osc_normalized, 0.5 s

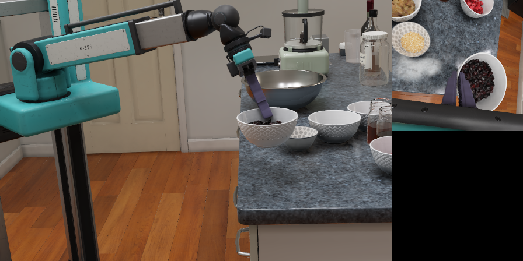R 759 272 149, 45 6 -89, 69 -65 31, 6. Camera 1770 -790 573, -74 60 -30, 65 76 -6

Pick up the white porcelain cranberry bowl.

[-0.140, 0.402, 0.113, 0.003, 0.003, 0.060, 1.00]
